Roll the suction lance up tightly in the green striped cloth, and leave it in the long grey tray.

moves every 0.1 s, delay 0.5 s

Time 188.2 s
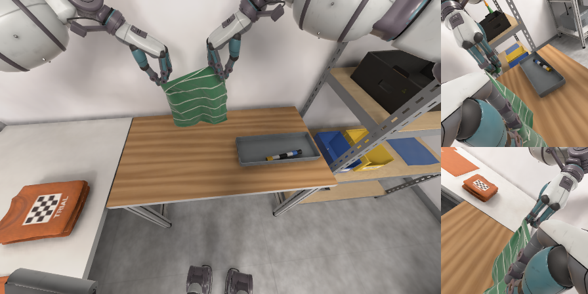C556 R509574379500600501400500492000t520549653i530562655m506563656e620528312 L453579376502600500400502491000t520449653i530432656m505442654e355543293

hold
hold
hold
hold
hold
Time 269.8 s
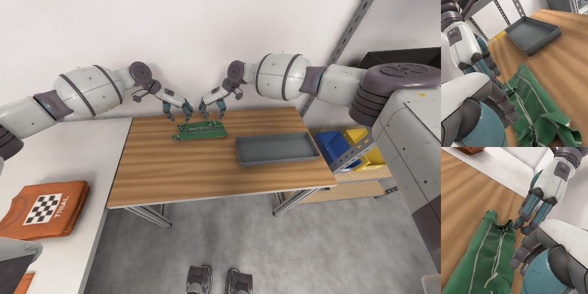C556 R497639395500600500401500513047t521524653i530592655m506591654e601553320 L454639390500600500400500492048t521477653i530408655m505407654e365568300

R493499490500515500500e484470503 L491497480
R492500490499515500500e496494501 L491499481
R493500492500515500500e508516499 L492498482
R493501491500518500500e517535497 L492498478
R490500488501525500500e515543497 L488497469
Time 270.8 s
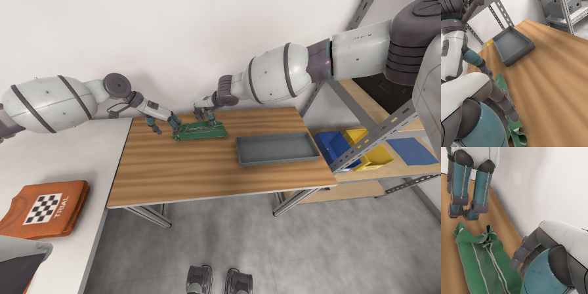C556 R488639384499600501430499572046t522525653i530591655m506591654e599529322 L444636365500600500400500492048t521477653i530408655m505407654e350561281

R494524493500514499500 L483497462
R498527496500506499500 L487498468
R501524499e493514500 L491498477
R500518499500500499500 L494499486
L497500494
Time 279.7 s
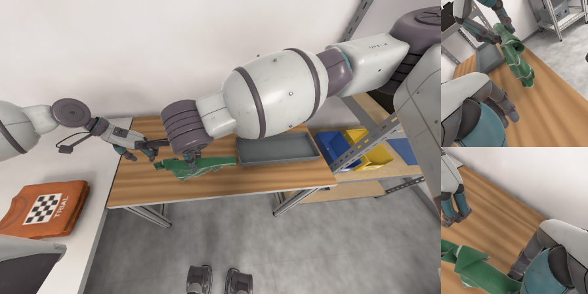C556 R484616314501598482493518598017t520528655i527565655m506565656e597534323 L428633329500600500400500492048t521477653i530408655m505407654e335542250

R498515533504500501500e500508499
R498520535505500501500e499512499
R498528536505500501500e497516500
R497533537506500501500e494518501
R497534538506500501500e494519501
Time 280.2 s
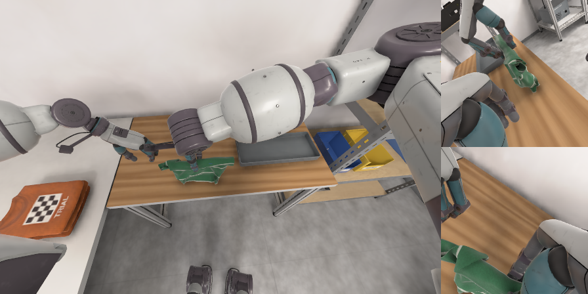C556 R483625322502598482492518598016t520528655i527565655m506565656e596539323 L428633329500600500400500492048t521477653i530408655m505407654e335542250

R497531538507500501500e492517501 L500500500
R497524538506500501500
R497516540505500501500
R497512541e493507501
R497510541503500501500e491504502
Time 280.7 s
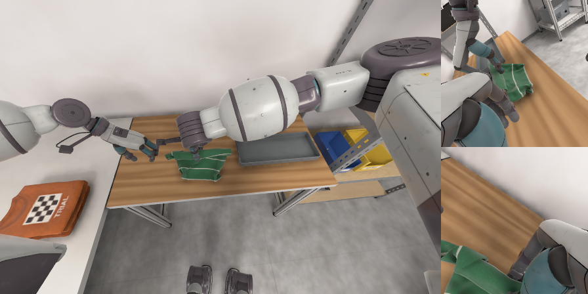C556 R482638340501599490492510599016t520528655i527565655m506565656e595545323 L428633329500600500400500492048t521477653i530408655m505407654e335542250

R497508536503500500500e492503502
R498508529503500500500e493505501
R498506522e494504501
R499505518e496504500
R499504511e497504500
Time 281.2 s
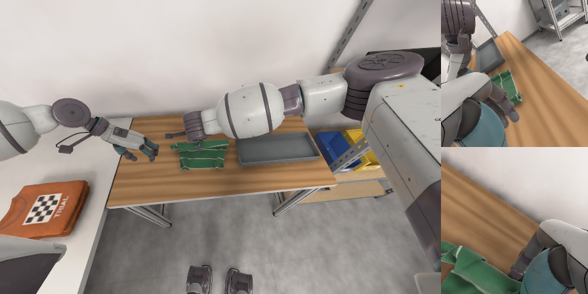C556 R480648361500600497492504600016t520528655i527565655m506565656e591552324 L428633329500600500400500492048t521477653i530408655m505407654e335542250

Re499501500
hold
hold
hold
hold
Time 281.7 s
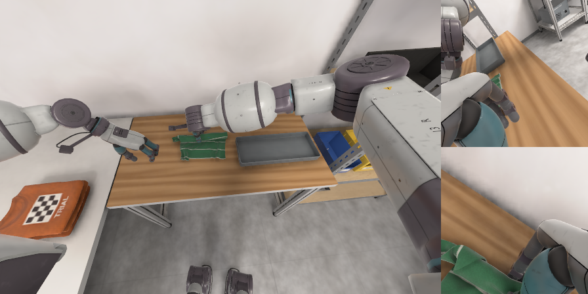C556 R480652374500600499492501600016t520528655i527565655m506565656e588553325 L428633329500600500400500492048t521477653i530408655m505407654e335542250

Rt504538489i501479491m500489494
Rt503526494i502494497m500499497
Rt501508498i501513500m500514500
Rt501497498i499522500m501519499
Ri499521498m500516498
Rt500492500i499516498m500514499
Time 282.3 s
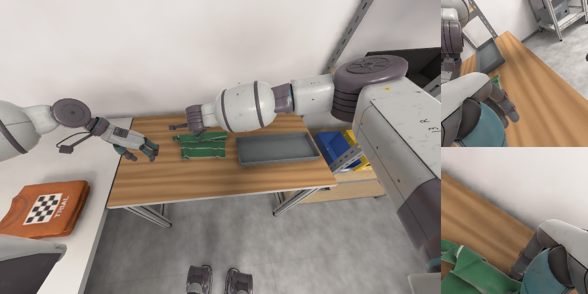C556 R479652374500600500492500600016t520528655i527565655m506565656e587554325 L428633329500600500400500492048t521477653i530408655m505407654e335542250

Rt500497500i500506499m500507500
Ri500500501m500503500
Ri500498501
Rm500499500
hold
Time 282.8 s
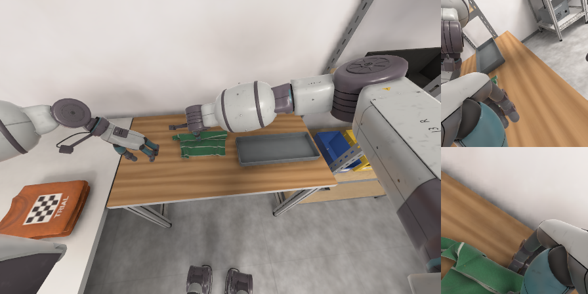C556 R479652374500600500492500600034t521529653i530584655m506583655e587554325 L428633329500600500400500492048t521477653i530408655m505407654e335542250

R500499500
Rt500501500
hold
R501498500499500500500
R501493500495500500500
R500486501491500500500
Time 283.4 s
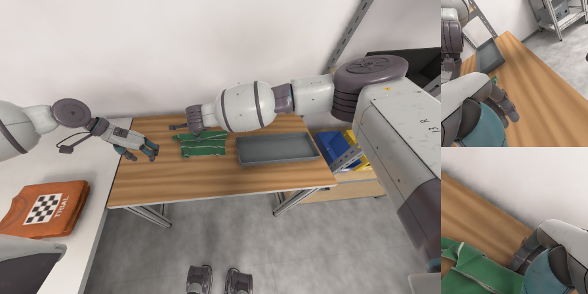C556 R479652374500600500492500600043t521526653i530589655m506589654e587554325 L428633329500600500400500492048t521477653i530408655m505407654e335542250

R500481502488500499500
R500478501486500499500e496481503
R500477501485501499500
R499478501485500499500
R500482501487500499500
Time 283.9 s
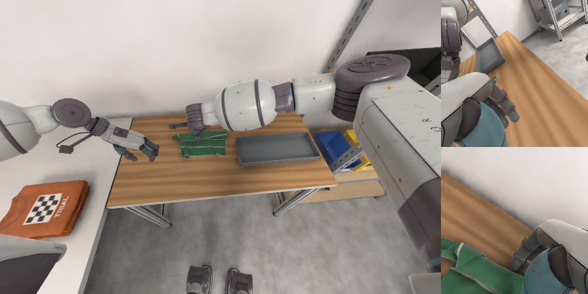C556 R480651374500600497492503600042t521527653i530589655m506589654e588553325 L428633329500600500400500492048t521477653i530408655m505407654e335542250

R500487500491500499500
R500493500
R500497500498500500500
R500500500
R500500500500500500500
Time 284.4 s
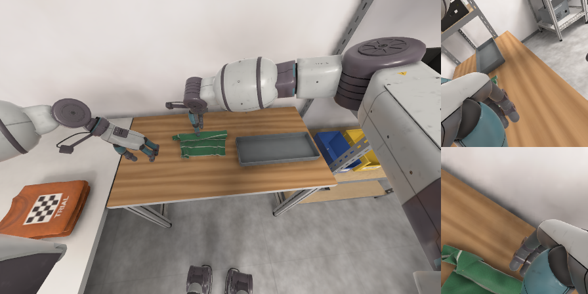C556 R480640373501597474493526596042t521527653i530589655m506589654e586545326 L428633329500600500400500492048t521477653i530408655m505407654e335542250

hold
R500500500
R501502497
R501503492
R501506489e502499500
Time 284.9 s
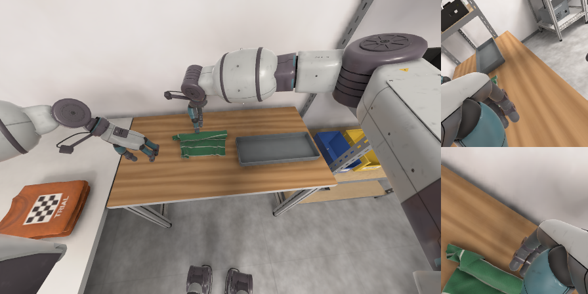C556 R480637373502594466493534594042t521527653i530589655m506589654e585544326 L428633329500600500400500492048t521477653i530408655m505407654e335542250

R501509488500500499500
R501511490
R500510495
R500507499
hold
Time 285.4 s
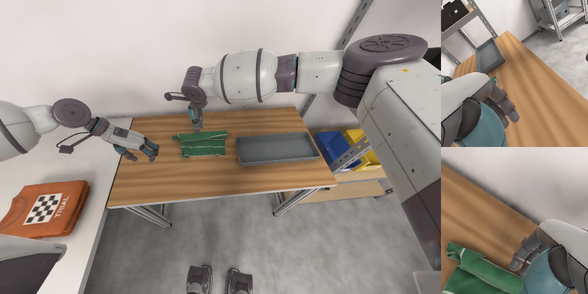C556 R480637372502594466493534594042t521527653i530589655m506589654e586545326 L428633329500600500400500492048t521477653i530408655m505407654e335542250

hold
R500500500
hold
R500501500
R500503500500499500500
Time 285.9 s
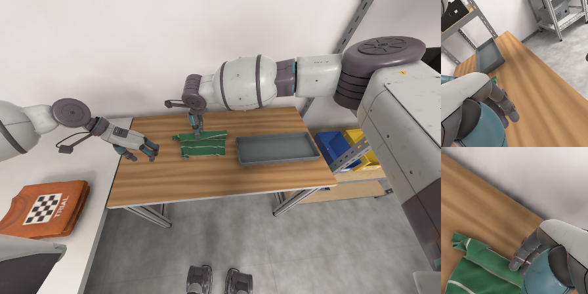C556 R480641368503594466494534594042t521527653i530589655m506589654e586546326 L428633329500600500400500492048t521477653i530408655m505407654e335542250

R500504500500499501500
R500505500
R500504500
R500505500
R500505500
R500505500
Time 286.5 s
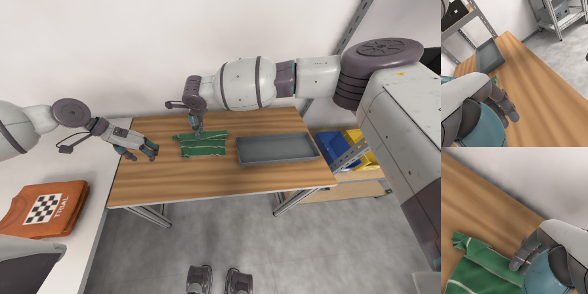C556 R480642368503594466493534594042t521527653i530589655m506589654e586546326 L428633329500600500400500492048t521477653i530408655m505407654e335542250

R500505500
R500500500
hold
Ri501503500
hold
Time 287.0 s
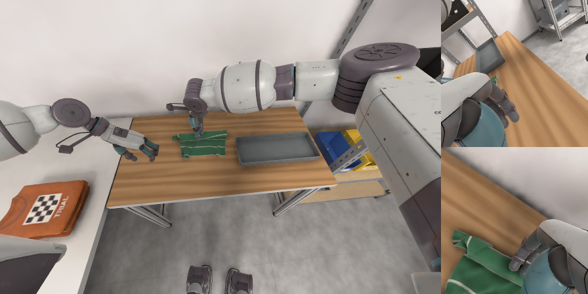C556 R480645368502594466492534594041t521527653i530588655m506589654e586548326 L428633329500600500400500492048t521477653i530408655m505407654e335542250

hold
Ri500501500
hold
hold
hold
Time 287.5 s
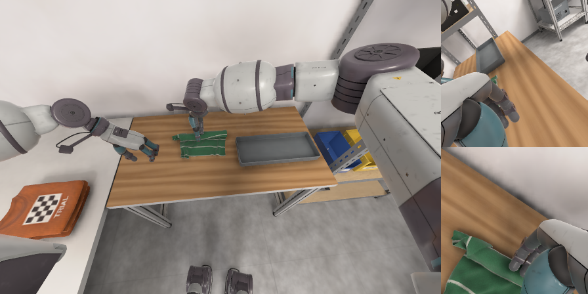C556 R480645368502594466492534594042t521527653i530589655m506589654e586548326 L428633329500600500400500492048t521477653i530408655m505407654e335542250

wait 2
R500501499i499500500
R501501496
R501501494
R501501492
R500500491
R501500489
R501500489
R501500490i501500500
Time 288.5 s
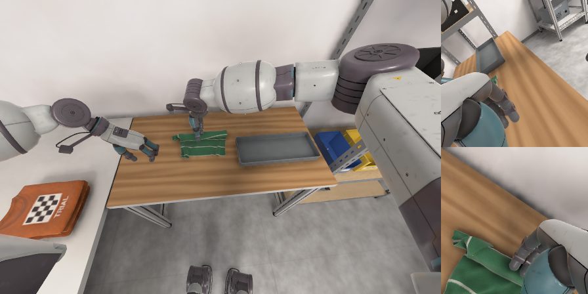C556 R480645367502594466492534594042t521527653i529589654m506589654e587548326 L428633329500600500400500492048t521477653i530408655m505407654e335542250

R501500490
R501502490
R501504491
R500504492
R500503494
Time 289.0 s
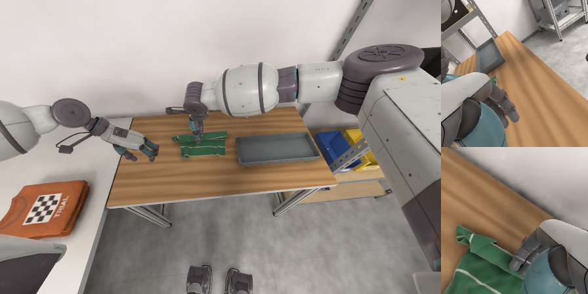C556 R481645363502594466492534594042t521527653i529590654m506589654e588548325 L428633329500600500400500492048t521477653i530408655m505407654e335542250

R500502497
hold
hold
hold
R500492500t500502500i500498500m500497500 L502500504t500496500i500503500m500503500
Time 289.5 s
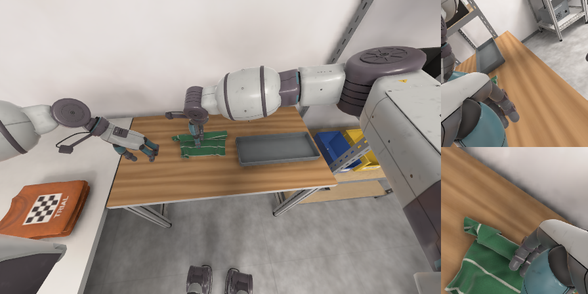C556 R481646358502594466492534594042t521527653i530589654m506589654e590549325 L428633329500600500400500492048t521477653i530408655m505407654e335542250

R500484500500499500500t500504500i500496500m500495500 L505500508t500494500i500505500m500505500
R501476503501495501500i500496500m500495500 L509500514i500505500
R503476505501489502500t500504500i500496500m500495500e511484498 L513500519500499499500t500495500i500505500m500505500
R506483508503483504500t500503500i500496500m500495500e516487496 L516500525t500496500i500505500m500505500
R507493510504478505500t500503500i500496500m500495500 L518500529500499499500t500496500i500505500m500505500
R508500510504475505500t500503500i500496500m500495500 L520500531500499499500t500496500i500505500m500505500
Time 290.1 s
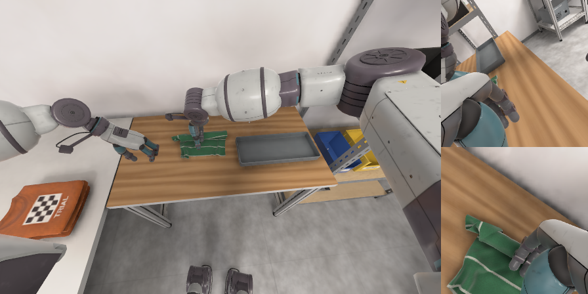C556 R481645357502594466492534594041t521527653i530589654m506589654e590549325 L428633329500600500400500492047t521476653i530409655m505408654e335542250

R508500512504475506500t500504500i500496500m500495500 L520499532501499499500t500496500i500505500m500505500
R508501511504475506500i500496500m500495500 L520500531501499499500t500496500i500505500m500505500
R508502511504475506500t500504500i500495500m500495500e517504493 L520500531501499499500t500496500i500506500m500505500
R508501511505475506500t500504500i500495500m500495500e515503493 L520500532t500495500i500506500m500505500
R508501512505476507500t500504500i500495500m500495500e515506493 L519500532501499499500t500495500i500506500m500505500
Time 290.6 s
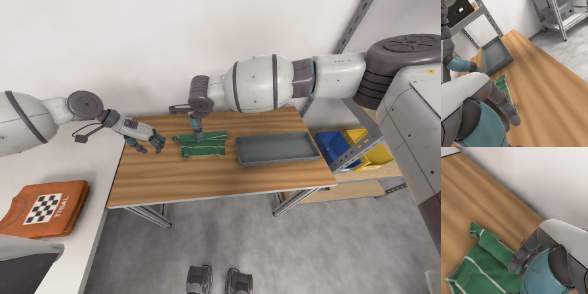C556 R483636360505595471470530591028t522533653i530582654m506580654e596544323 L435633340501600499400501491031t522468653i530417655m505416654e339549260

R508502511504476506500t499504500i500495500m500495500 L520500532t499495500i500506500m500505500
R509503511504475506500t499504500i500495500m500495500 L520501531500498499500t499495500i500506500m500505500e517511527
R508500512504475506500t500504500i500495500m500495500 L522501530t500495500i500506500m500505500
R509501511504475506500t500504500i500495500 L523504527501499499500t500495500i500505500m500505500
R509502511504475506500t500504500i500495500 L526509520t500495500m500505500
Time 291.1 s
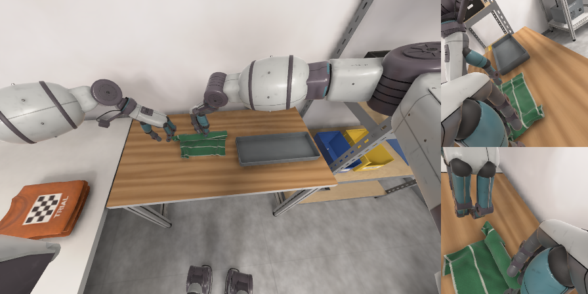C556 R487637366508598481431519570016t522538653i530576655m506573655e605545320 L445633356503600500401503490017t522462653i530425655m505424654e346559274

R509503511504475505500t500504500i500496500 L526512514t500495500m500504500
R508502511504475505500t500504500 L522515508t500498499i500502499m500501499
R507503511504476505500t500505500e494522498 L516516504t500494498i500504498m500502499
R507510509504480504500t500503500e492520499 L508517502t501490496i500507497m501503498
R505517506503486503500t500504499i500496499m500498499e491518499 L503516501t501490497
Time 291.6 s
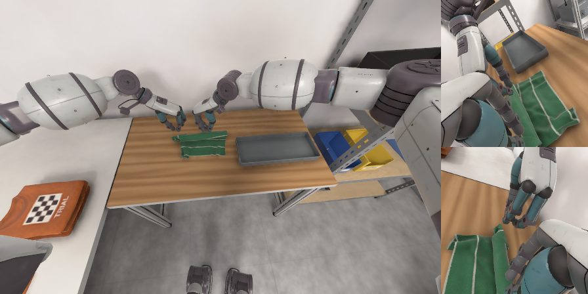C556 R490637372503600491407506535002t521544653i530568655m506565655e609552317 L456634371505600500401505488001t521455654i530434655m505432655e355565288

R502520503501493501500t501509497i499493497m500497498e492515499 L501514500t501498499i500502499m500500501
R500517501t501514495i499489496m500495498e494510500 L501511499m500499501
R500511500t501507497i499494497m500498499 Lt500499500
Rt501501499i500498499m500501500
Rt501503499i500495499m500499500 L500499500
